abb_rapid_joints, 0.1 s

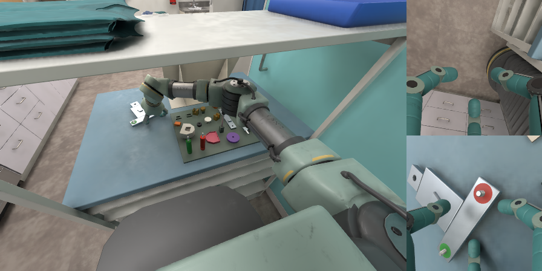R joints 87 7 -91 70 -137 73 26, 686 59 27, 52 22 -83, -76 -32 -56, 69, tips 0 -43 147, 37 21 146, -37 21 146. L joints 131 92 -102 111 -150 159 -92, 302 520 156, 0 0 -100, 72 -70 0, 50, tips 0 33 147, 29 -16 147, -29 -16 147. Torso joints 303. Base. Head -18 48. Camera 101 -21 466, 64 -20 -74, -30 -95 0
T_ROB_R: MoveAbsJ [86.9,6.6,-91.0,69.5,-137.1,73.1,26.2], vmax, fine, tool0;
T_ROB_R: g_MoveTo 69.5;
T_ROB_R: Set_thumb [0.0,-42.8,146.6];
T_ROB_R: Set_index [37.0,21.3,146.4];
T_ROB_R: Set_middle [-37.0,21.2,146.3];
T_ROB_L: MoveAbsJ [130.9,91.6,-102.4,111.2,-149.7,158.9,-91.7], vmax, fine, tool0;
T_ROB_L: g_MoveTo 49.9;
T_ROB_L: Set_thumb [0.0,32.9,146.6];
T_ROB_L: Set_index [28.6,-16.4,146.7];
T_ROB_L: Set_middle [-28.6,-16.4,146.7];
Set_torso [302.6];
Set_base [0.0,0.0,0.0];
Set_head [-17.5,47.9];

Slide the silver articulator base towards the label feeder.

T_ROB_R: MoveAbsJ [86.5,3.5,-90.3,62.9,-135.7,71.6,23.7], vmax, fine, tool0;
T_ROB_R: g_MoveTo 70.1;
T_ROB_R: Set_thumb [0.0,-43.0,146.6];
T_ROB_R: Set_index [37.6,21.2,146.3];
T_ROB_R: Set_middle [-37.7,21.2,146.3];
T_ROB_L: MoveAbsJ [130.9,91.6,-102.5,111.1,-149.5,158.7,-91.5], vmax, fine, tool0;
T_ROB_L: g_MoveTo 49.6;
T_ROB_L: Set_thumb [0.0,32.8,146.6];
T_ROB_L: Set_index [28.5,-16.2,147.0];
T_ROB_L: Set_middle [-28.4,-16.2,147.0];
Set_base [-0.1,0.0,0.0];
